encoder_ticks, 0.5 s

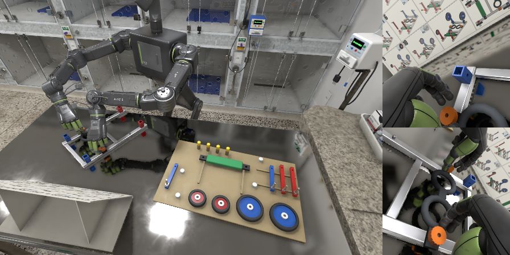R joints 76 33 -78 73 101 -57 -38, 576 -93 43, 1 5 -100, 33 94 5, 35, tips 14 22 124, 24 71 126, 7 71 125, -10 40 66, -22 39 60. L joints 79 17 -84 80 40 -96 97, 601 95 46, 4 3 -100, -80 -59 -5, 34, tips 15 -22 124, 24 -71 125, 6 -71 125, -10 -40 66, -22 -39 60. Torso joints 438. Base. Camera 870 755 725, -61 -38 -69, -54 84 1
2917,2422,1158,2883,3200,1394,1614,35,14,22,124,24,71,126,7,71,125,-10,40,66,-22,39,60,2947,2239,1088,2955,2500,958,3148,34,15,-22,124,24,-71,125,6,-71,125,-10,-40,66,-22,-39,60,438,0,0,2048

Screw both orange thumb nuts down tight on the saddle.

2914,2419,1164,2876,3209,1382,1583,32,15,24,124,24,69,125,7,69,125,-10,40,66,-21,39,60,2945,2228,1090,2939,2501,942,3161,32,15,-25,124,24,-69,125,6,-69,125,-10,-40,66,-21,-39,59,438,0,0,2048
